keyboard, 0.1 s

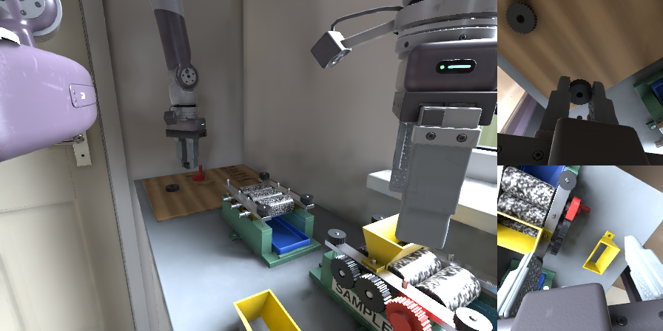R 146 93 204, 0 100 0, -44 0 -90, 94. L -166 187 655, -1 100 0, 95 1 -33, 23. Base. Camera 304, 0 28 96, 100 0 0

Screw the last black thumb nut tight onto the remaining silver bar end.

L> d16 r7 s14 q4 x10
